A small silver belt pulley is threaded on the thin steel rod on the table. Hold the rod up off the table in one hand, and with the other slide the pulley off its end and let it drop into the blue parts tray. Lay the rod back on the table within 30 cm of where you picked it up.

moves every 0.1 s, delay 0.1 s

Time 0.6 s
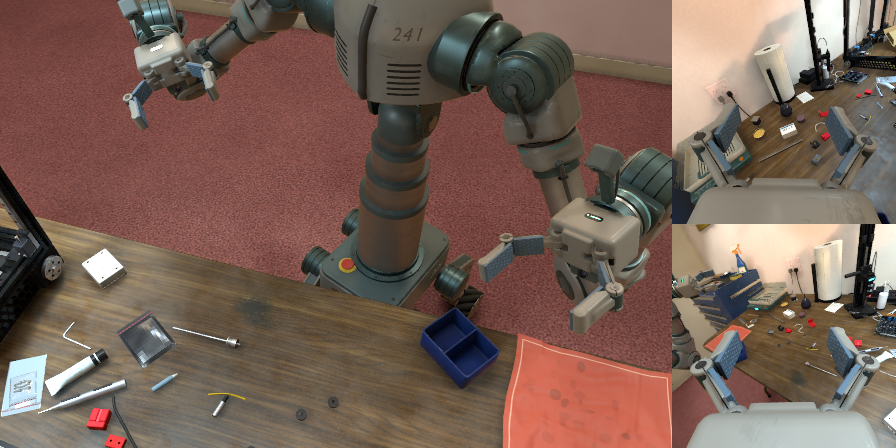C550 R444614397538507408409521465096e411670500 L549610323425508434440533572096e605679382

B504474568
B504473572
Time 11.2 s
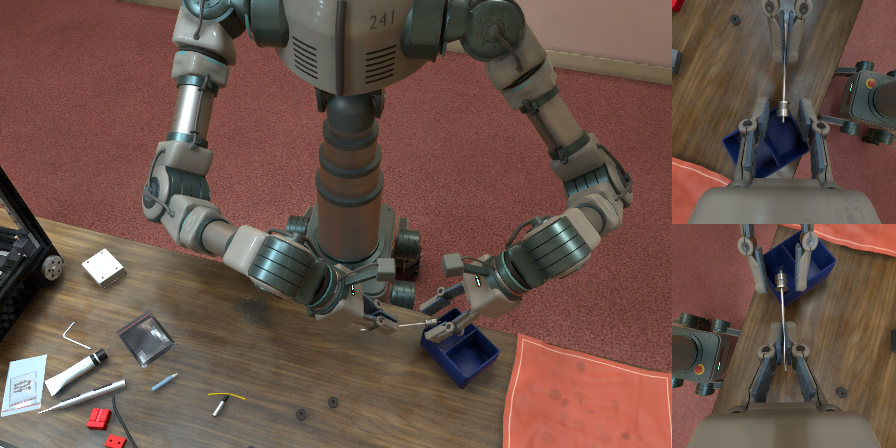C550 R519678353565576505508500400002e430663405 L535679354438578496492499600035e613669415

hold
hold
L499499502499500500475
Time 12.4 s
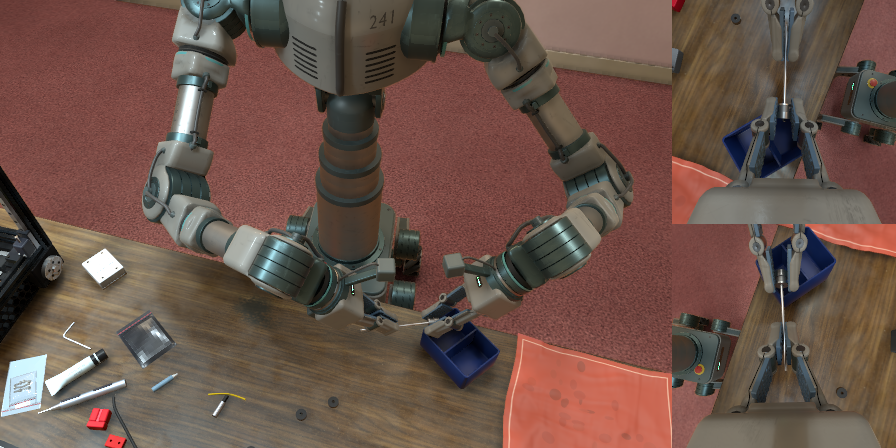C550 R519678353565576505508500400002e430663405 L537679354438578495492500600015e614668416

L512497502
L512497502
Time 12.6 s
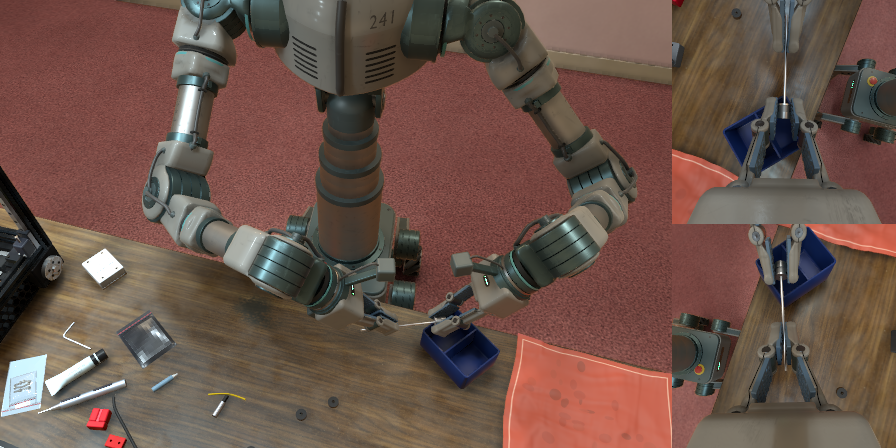C550 R519678353565576505508500400002e430663405 L540679355438578495492500600015e616667418

L511499502
L509503502
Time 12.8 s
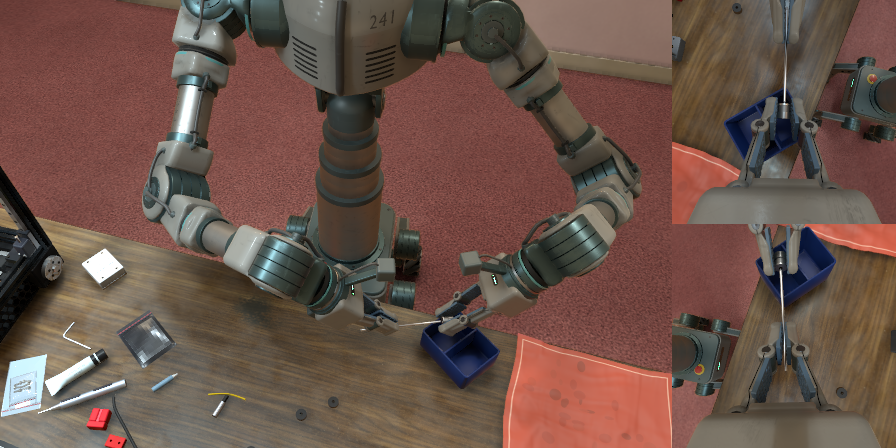C550 R519678353565576505508500400002e430663405 L543679355438578495492500600015e618666419

L506503502
L502501501
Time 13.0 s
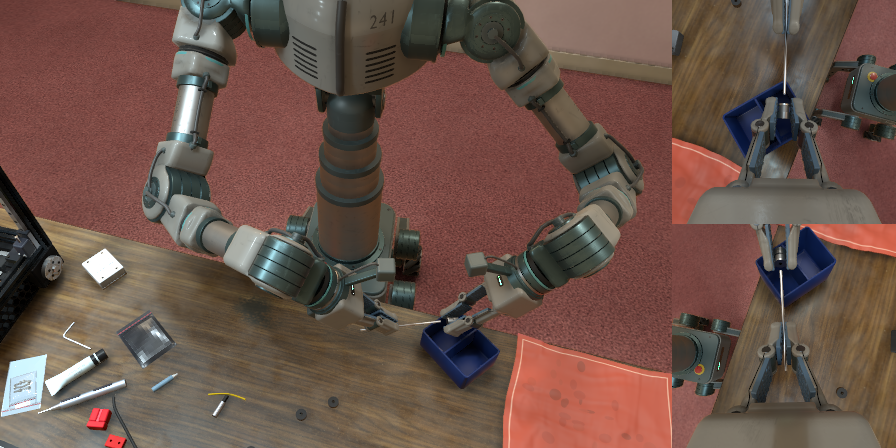C550 R519678353565576505508500400002e430663405 L544680355438578495492500600015e619666420

hold
hold
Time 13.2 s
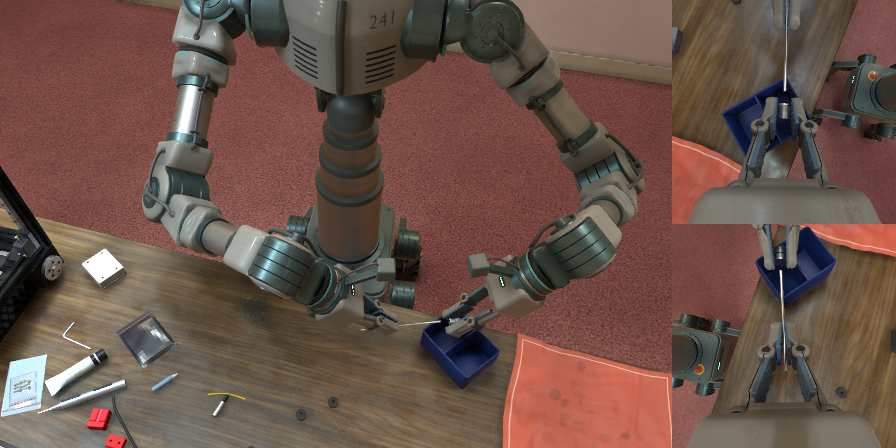C550 R519678353565576505508500400002e430663405 L544680355438578495492500600015e619666420

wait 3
L498498501
hold
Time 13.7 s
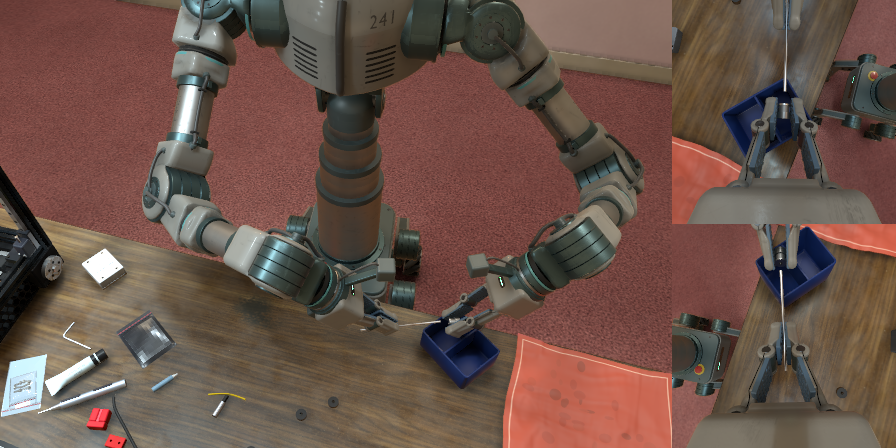C550 R519678353565576505508500400002e430663405 L544680355438578495492500600015e619666420

L499498502
hold
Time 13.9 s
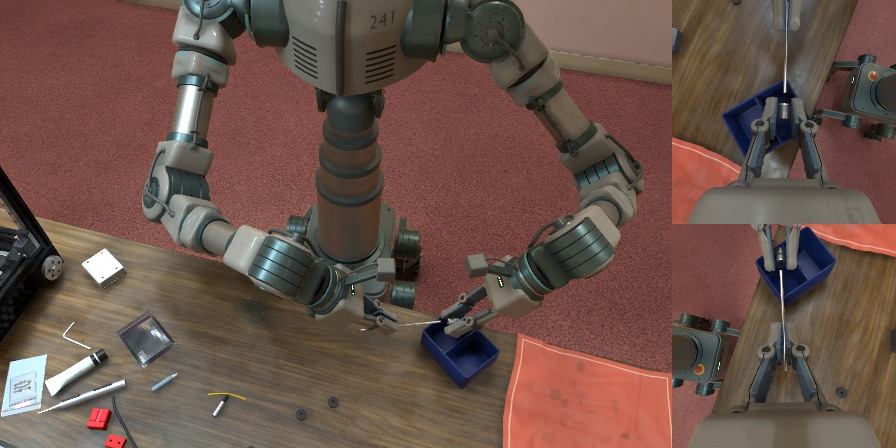C550 R519678353565576505508500400002e430663405 L544680355438578495492500600015e619666420

L500498501
L500498501500500500525
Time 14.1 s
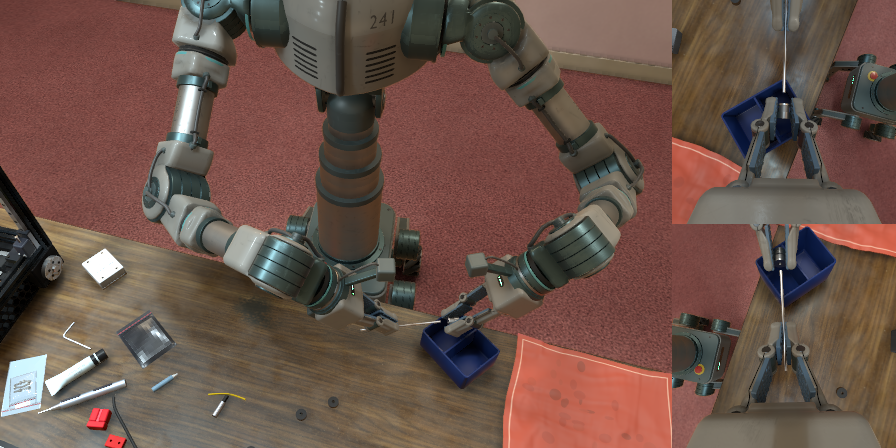C550 R519678353565576505508500400002e430663405 L544680355438578495492500600015e619666420

hold
hold
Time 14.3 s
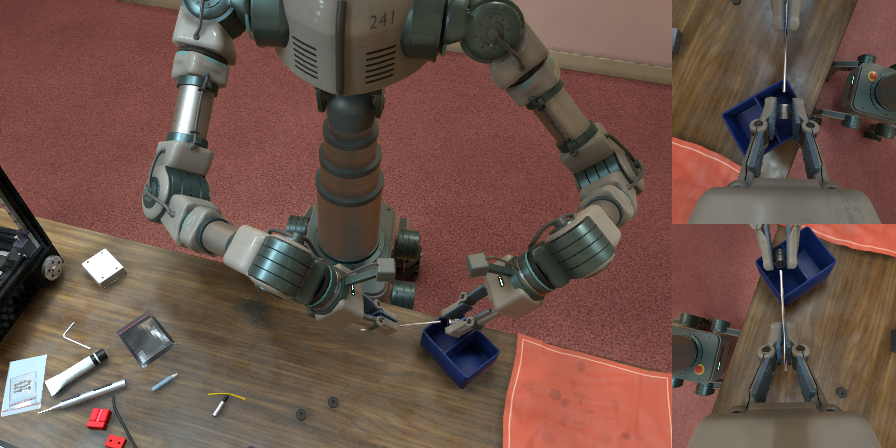C550 R519678353565576505508500400002e430663405 L544680355438578495492500600031e619666420

hold
R498498501 L499498501
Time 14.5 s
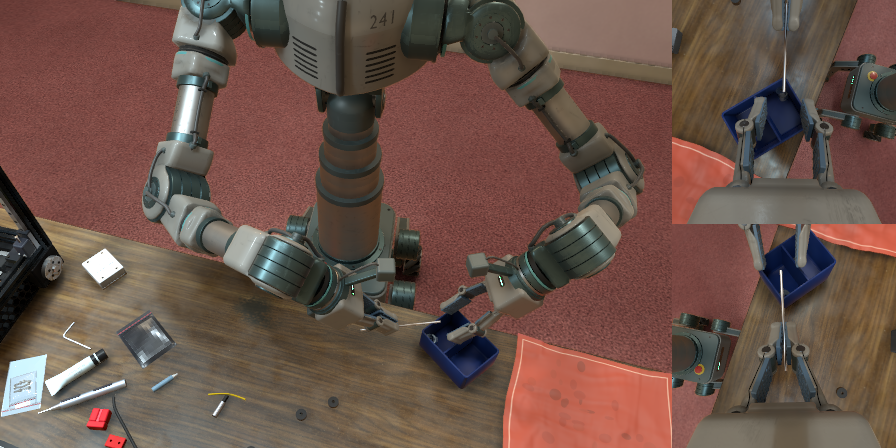C550 R519678353565576505508500400002e430663405 L544680355438578495492500600040e619666420

R493499502 L501494501
R486499502500502500500e494504504 L504489501
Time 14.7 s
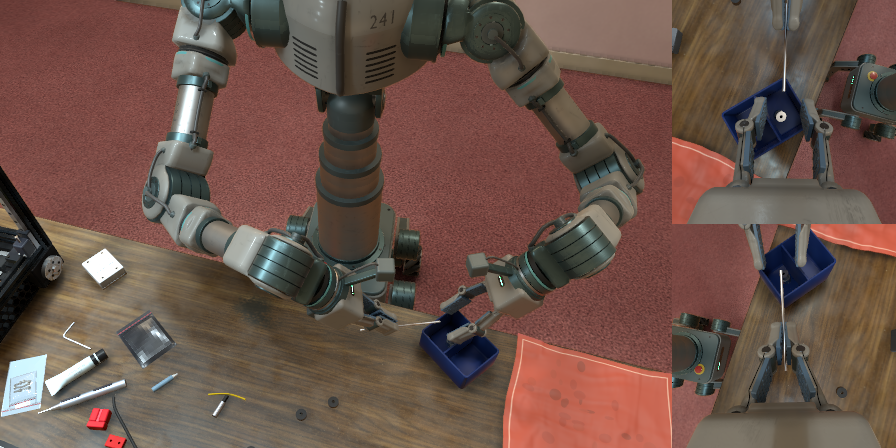C550 R518678353565576505507500400002e429664406 L545680355438578495492500600040e619666420

R474499503500504501500e485505508 L508483502
R463500504500504502500e476504511 L510478502e504493496
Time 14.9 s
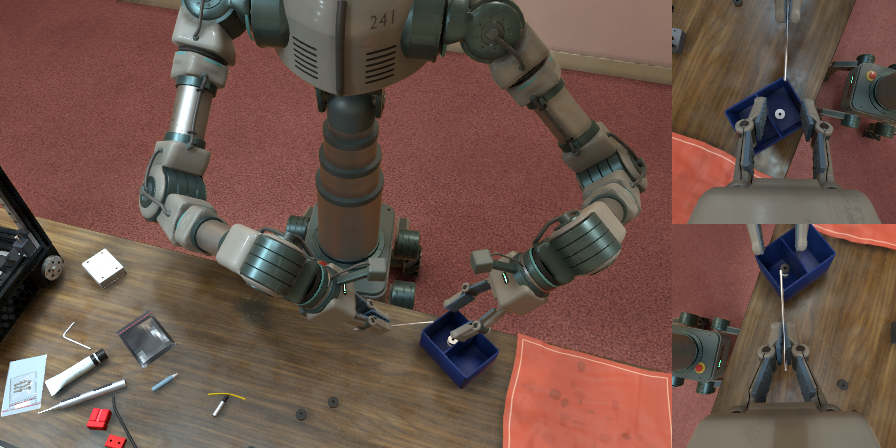C550 R513678353565576503504500400002e426665408 L546677355438578495492500600040e620664420

R455500505500505502500 L512474502e504492495
R451501505501506502500 L512474502
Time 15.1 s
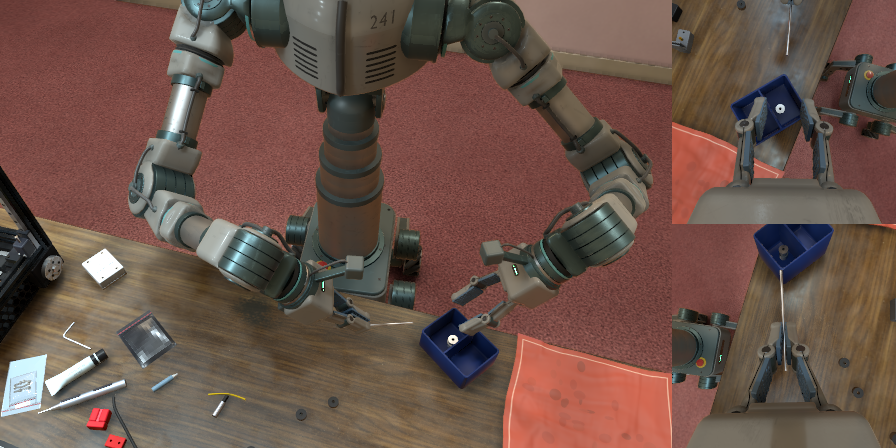C550 R503678354564577500501500400002e419666411 L549671355438578495492500600040e621663419

R449501504501506502500 L512474502
R449501505501506502500 L511475502
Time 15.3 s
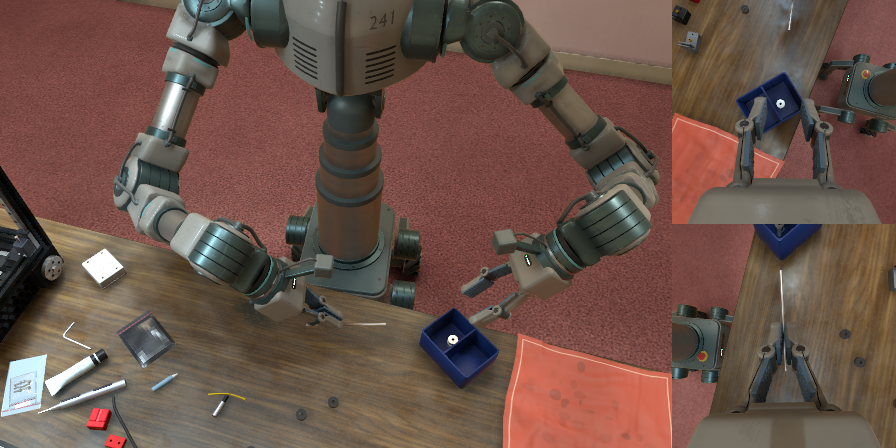C550 R492679355563578498496500400002e411666415 L552666355438578495492500600040e623660418

R449501505500507503500 L509481502
R449501505500507503500 L506487502
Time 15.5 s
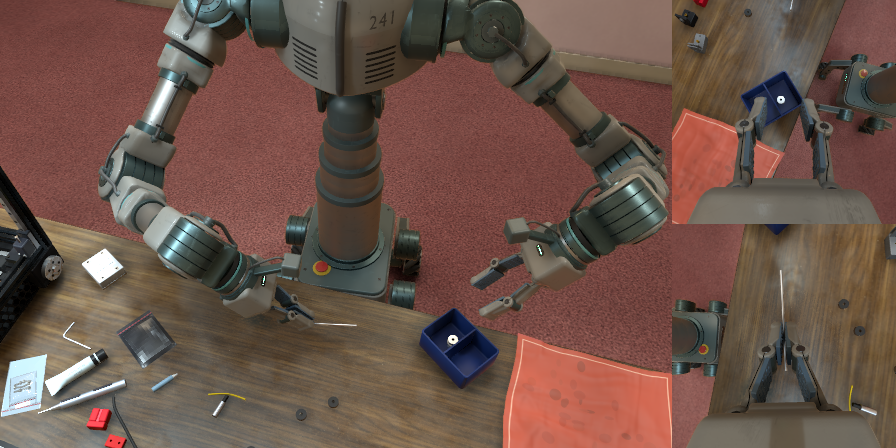C550 R481679355561579494490500400002e403666420 L554662356438578495492500600040e624658418

R449500504500506502500
R449500504500506502500e475496521 L500497501
